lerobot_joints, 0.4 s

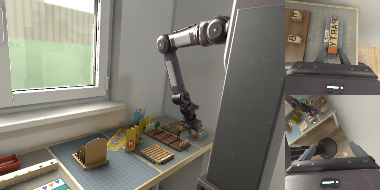R joints -13 129 26 132 -28 42 -72, 373 -113 470, 0 54 -84, 93 -31 -19, 110. L joints 6 84 -83 104 21 -22 -92, 295 434 33, 53 7 -84, 12 -99 0, 42. Torso joints 868. Base. Camera -612 -185 486, 60 76 -23, 79 -60 9
{"right_j1.pos": -12.6, "right_j2.pos": 128.9, "right_j3.pos": 25.7, "right_j4.pos": 132.4, "right_j5.pos": -28.3, "right_j6.pos": 41.6, "right_j7.pos": -71.6, "right_grip.pos": 100, "left_j1.pos": 5.8, "left_j2.pos": 83.6, "left_j3.pos": -82.9, "left_j4.pos": 103.6, "left_j5.pos": 21.4, "left_j6.pos": -22.4, "left_j7.pos": -91.9, "left_grip.pos": 38, "t1.pos": 867.6, "forward.pos": 0.0, "left.pos": 0.0, "turn_left.pos": 0.0}

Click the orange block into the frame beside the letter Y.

{"right_j1.pos": -12.6, "right_j2.pos": 128.8, "right_j3.pos": 25.6, "right_j4.pos": 132.4, "right_j5.pos": -28.3, "right_j6.pos": 41.6, "right_j7.pos": -71.7, "right_grip.pos": 100, "left_j1.pos": 6.1, "left_j2.pos": 87.6, "left_j3.pos": -82.4, "left_j4.pos": 107.8, "left_j5.pos": 19.8, "left_j6.pos": -22.7, "left_j7.pos": -90.9, "left_grip.pos": 74, "t1.pos": 867.7, "forward.pos": 0.0, "left.pos": 0.1, "turn_left.pos": 0.0}
